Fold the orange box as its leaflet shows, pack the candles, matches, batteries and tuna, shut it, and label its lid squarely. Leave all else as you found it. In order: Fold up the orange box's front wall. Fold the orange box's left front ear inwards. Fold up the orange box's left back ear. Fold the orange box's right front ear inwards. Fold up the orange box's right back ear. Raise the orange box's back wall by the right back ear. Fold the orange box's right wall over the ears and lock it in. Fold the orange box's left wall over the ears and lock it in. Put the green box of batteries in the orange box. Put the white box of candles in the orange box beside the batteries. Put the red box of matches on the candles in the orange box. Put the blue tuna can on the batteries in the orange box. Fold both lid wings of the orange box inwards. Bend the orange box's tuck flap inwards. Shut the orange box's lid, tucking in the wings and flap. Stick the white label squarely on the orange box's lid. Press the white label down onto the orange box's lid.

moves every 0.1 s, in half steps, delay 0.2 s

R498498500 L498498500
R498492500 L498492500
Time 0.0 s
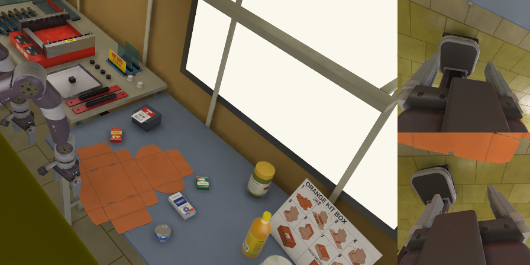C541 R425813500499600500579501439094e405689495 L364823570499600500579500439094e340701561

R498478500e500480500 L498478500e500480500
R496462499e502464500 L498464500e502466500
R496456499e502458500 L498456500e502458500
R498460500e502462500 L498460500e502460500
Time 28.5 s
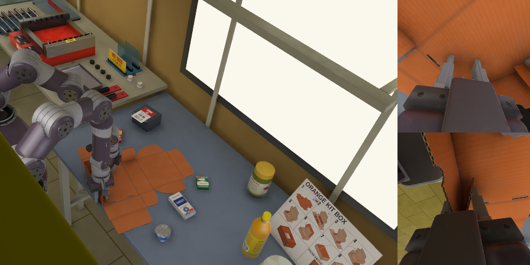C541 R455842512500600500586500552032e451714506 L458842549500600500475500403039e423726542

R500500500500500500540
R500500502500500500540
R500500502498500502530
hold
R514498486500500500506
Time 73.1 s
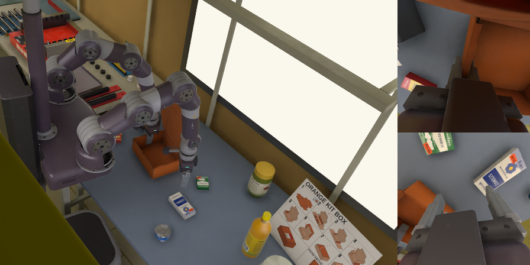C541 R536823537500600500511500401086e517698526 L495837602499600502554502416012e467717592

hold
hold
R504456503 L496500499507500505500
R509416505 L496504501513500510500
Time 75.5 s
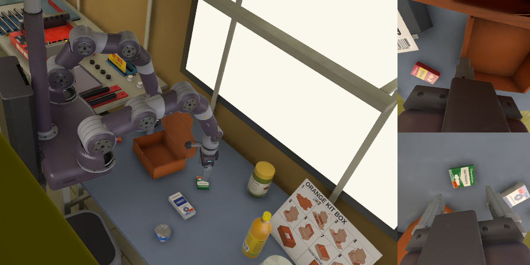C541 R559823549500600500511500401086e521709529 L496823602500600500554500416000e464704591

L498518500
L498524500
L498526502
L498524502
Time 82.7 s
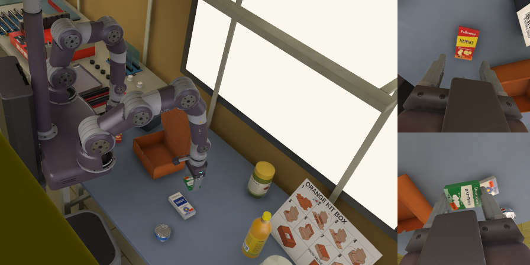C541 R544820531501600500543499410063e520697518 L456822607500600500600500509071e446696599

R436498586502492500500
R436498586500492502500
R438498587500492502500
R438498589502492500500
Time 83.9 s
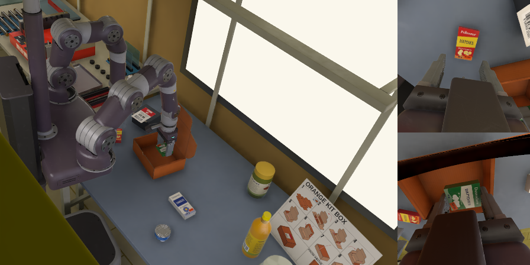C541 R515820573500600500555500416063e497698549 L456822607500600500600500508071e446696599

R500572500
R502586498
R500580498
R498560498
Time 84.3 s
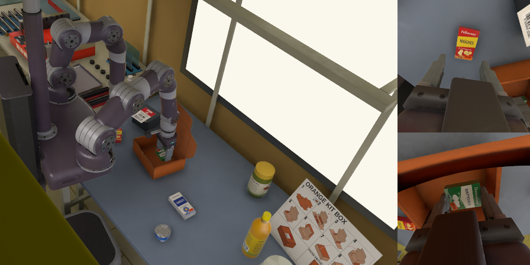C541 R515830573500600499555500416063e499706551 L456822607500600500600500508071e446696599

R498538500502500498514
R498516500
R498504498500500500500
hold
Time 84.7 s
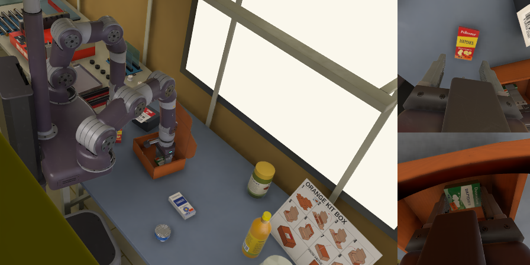C541 R515842573500600500554500416076e501718554 L456822607500600500600500508071e446696599

R500490498
R500452498
R499414496500502500500
R502404488500508500500
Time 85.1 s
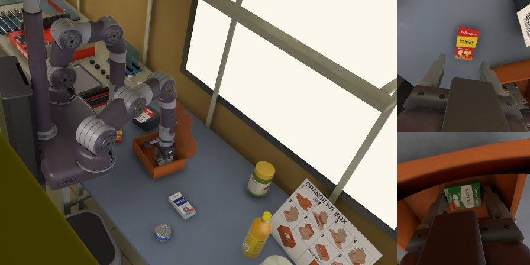C541 R515840572500600500554500416077e501718554 L456822607500600500600500508071e446696599

R507416479500514500500
R515448466500524500500
R520482454500534502500
R521498450498536502500
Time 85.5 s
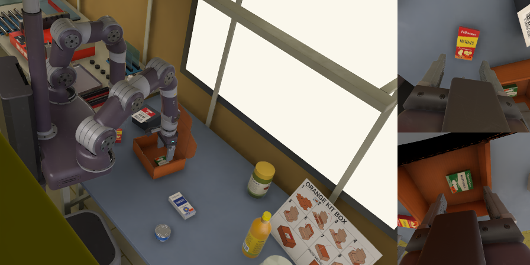C541 R516822570501600501548500412077e498701548 L456822607500600500600500509071e446696599

R521498450498536500500
R519500450500536500500
R519500450500536500500
R519500448500536500500
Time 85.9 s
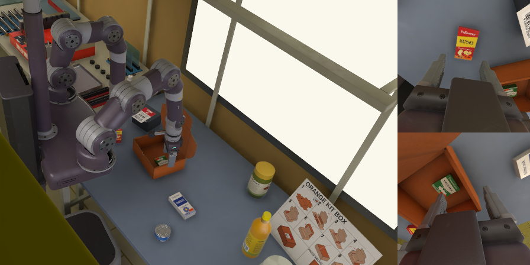C541 R521821559500600500522500402077e503698542 L456822607500600500600500509071e446696599

R521500450500536500500
R521500450500536500500
R519500450498536500500
R519500450498536498500
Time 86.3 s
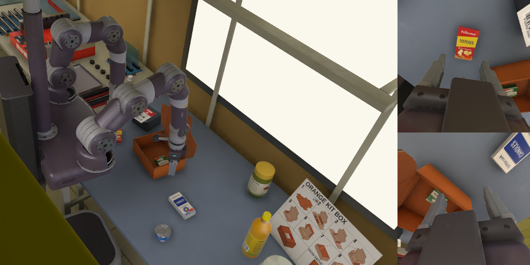C541 R525822548500600500494500400077e508697536 L456822607500600500600500509071e446696599

R521500450500536498500
R521500450500536500500
R519500450500536500497
R519500450500536500497
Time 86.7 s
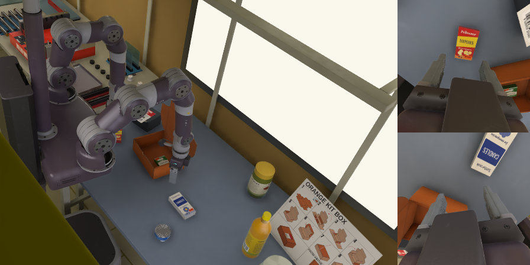C541 R530822537500600500466500406077e513697528 L456822607500600500600500508071e446696599

R520500452500536500500
R521500450498536500500
R519502450498536500500
R519500450500536500500
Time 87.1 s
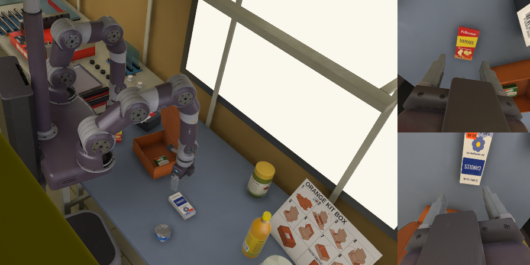C541 R534822527500600500441500419074e517697520 L456822607500600500600500509071e446696599

R518500454500532498500
R510500473500518498500
R501498490500506500500
hold
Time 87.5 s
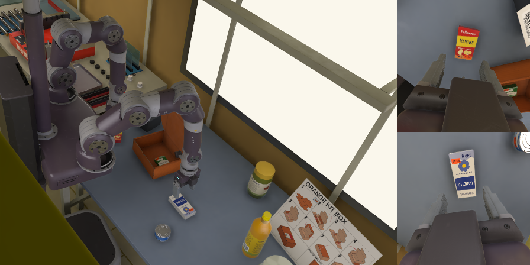C541 R538823517500600500423500436074e520697512 L456822606500600500600500509071e446696599

hold
R501532496498502500500
R503566490498502500495
R503576490500502498500
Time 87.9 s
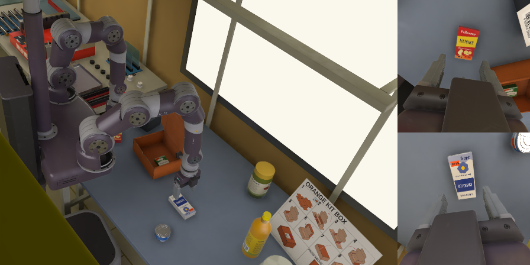C541 R539824516500600500422500437074e521697511 L456822607500600500600500508071e446696599

R501572494500502498496
R498552498
R498530500
R498512500
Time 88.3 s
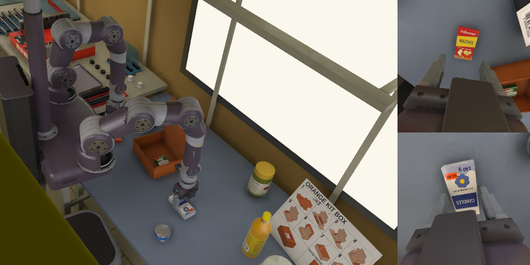C541 R539840514500600499421499439065e526712511 L456822606500600500600500508071e446696599

hold
hold
R500498500500500500495
hold
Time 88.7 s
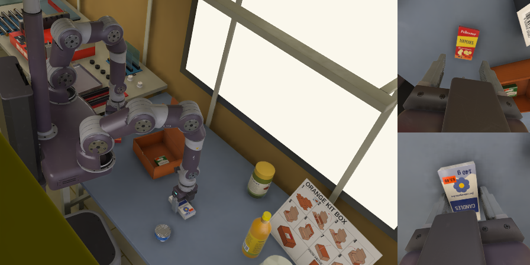C541 R539843514500600500421500439065e527716511 L456822606500600500600500508071e446696599

R498498500500500500495
hold
R498498500500500500495
hold
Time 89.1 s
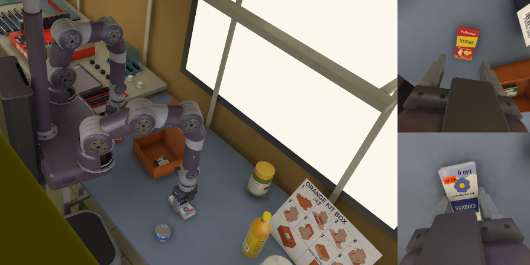C541 R539843514500600499421500439055e527716511 L456822606500600500600500508071e446696599

R498490500
R498452500
R498412502500498500500
R492398511500494500500
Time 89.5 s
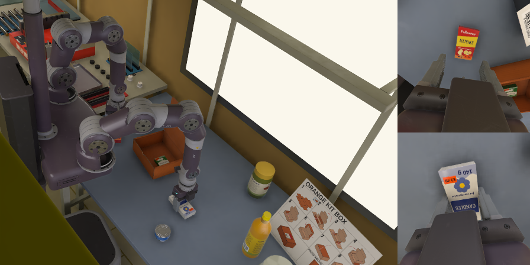C541 R539842514500600499421500439055e527715511 L456822606500600500600500508071e446696599

R485408524500486500500
R476440543500476502500
R470474559500466502500
R467490566500462500500
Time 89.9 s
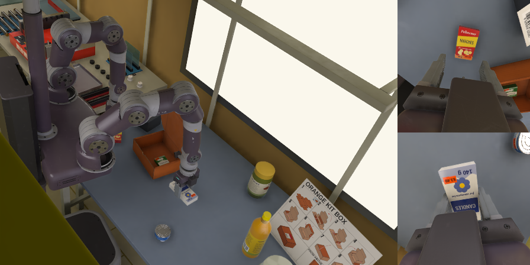C541 R537821518501600500426500433055e520697512 L456822606500600500600500509071e446696599

R465496566502462500500
R465498564502464500500
R465498564500464500500
R467498566500462500500
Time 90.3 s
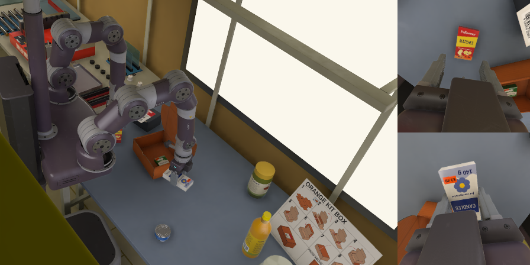C541 R530820532500600500448500415055e514694522 L456822607500600500600500508071e446696599

R467498566502462500500
R465498564502462500500
R465498564500464500500
R467498564500464500500
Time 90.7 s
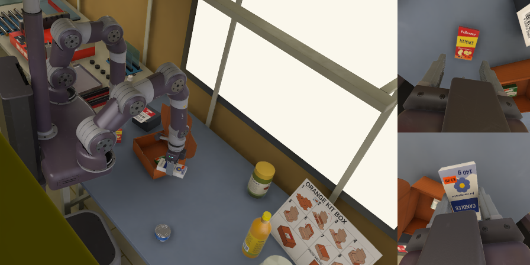C541 R523820546500600499474500403055e508695533 L456822607500600500600500508071e446696599

R465498564502462502500
R467498564502462502500
R467496564500464500500
R468496562502464500500
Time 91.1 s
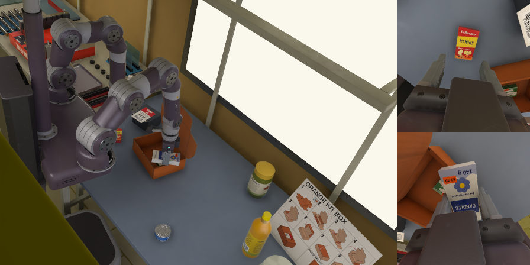C541 R516820561500600499502499400055e501696542 L456822607500600500600500508071e446696599

R468498562502464500500
R467498564502464500500
R469498565500462500500
R473498565500462500500
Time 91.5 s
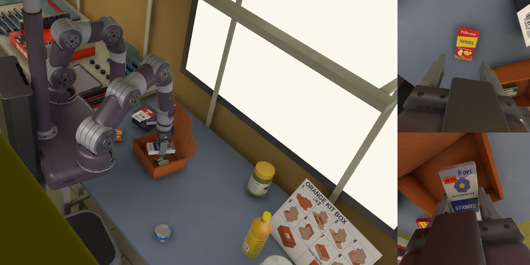C541 R509820575500600499529499404055e494698549 L456822607500600500600500508071e446696599

R478496560502466500500
R487496537502480500500
hold
R500498498
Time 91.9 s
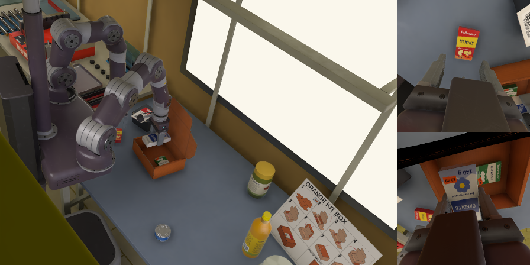C541 R504820589500600499553499415055e488702556 L456822607500600500600500508071e446696599

hold
R500498498500500500500
hold
R498516498 L499516504
R500552498e503516504 L502548514500502500500e506550515
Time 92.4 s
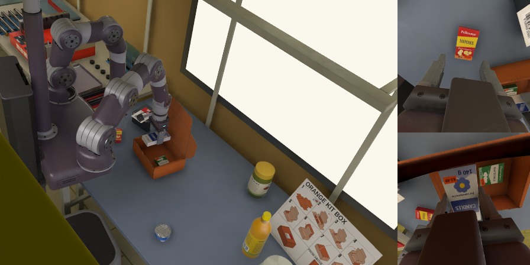C541 R504820589500600500554500416055e487703556 L456822607500600500600500508071e446696599

R500578498e515564526 L504570519500502500495e504572515
R500586498e508540513 L502576514500502500500e499578510
R500572498 L501564506500502500495
R500548498e505532505 L498540500e496544499
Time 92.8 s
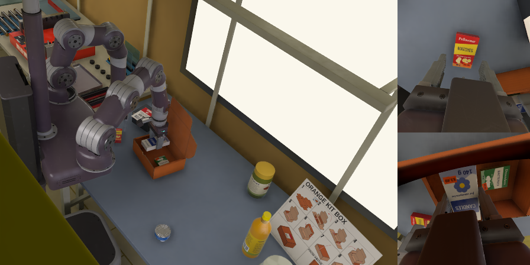C541 R504830589500600499554499416055e489711559 L456831609500600500600500508066e447705602

R498526498 L498520498
R498508498
L500500498
hold
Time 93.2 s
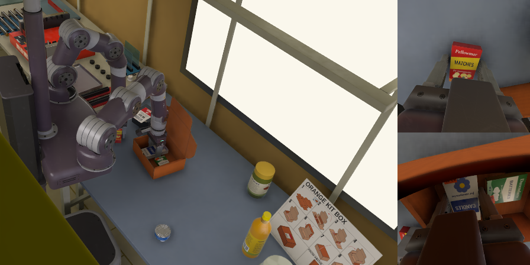C541 R504842589500600499554500416055e491721562 L457842610500600500600500507061e446716603

R500498498500500500515 L500498498500500500495
hold
L498498498500500500495
hold
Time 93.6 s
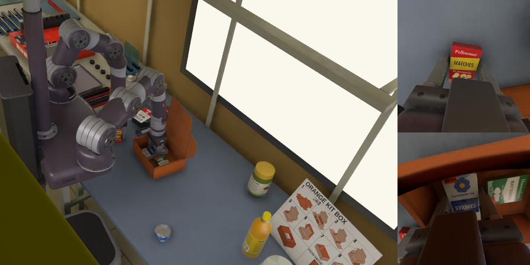C541 R504842589500600500554500416055e491721562 L457842610500600500600500507056e447716603

L498498498500500500495
hold
L500498498500500500495
hold
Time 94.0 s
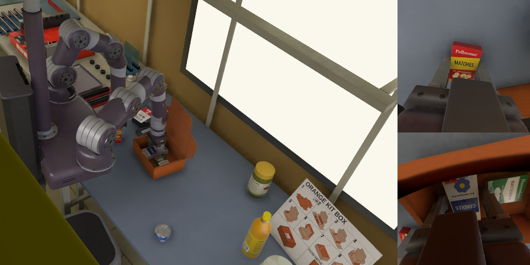C541 R504842589500600500554500416070e491721562 L457842610500600500600500507050e446716603

R498474498 L500474498
R498428498 L500428498
R500402488 L505402495500504500500
R502404468 L515400490500510500500
R508432443500500500503 L530424484500520500500
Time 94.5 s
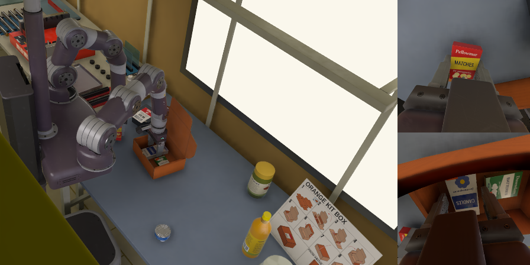C541 R504835589500600500554500416070e490715561 L457835610500600500600500507050e445709601

R514470413 L547458478500530502500
R516496393 L558484475500536502500
R517502389 L560496474500538500500
R515500387 L558498471498538498500
